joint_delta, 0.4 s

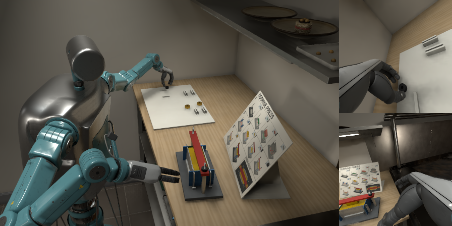R joints -4 71 43 132 92 -66 66, 420 -302 270, 20 74 -65, 97 -26 0, 96, tips 15 -12 123, 24 105 124, 6 106 125. L joints 15 63 49 47 38 -68 -12, 300 840 41, 0 0 -100, -64 -77 0, 34, tips 15 -22 124, 24 -71 126, 6 -71 125. Torso joints 288. Base. Camera 545 -1025 893, -11 86 -50, 99 12 0

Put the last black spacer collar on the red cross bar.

Rt500500500i500500500m500500500 L506491490478501524487489t500495500i500506500m500505500
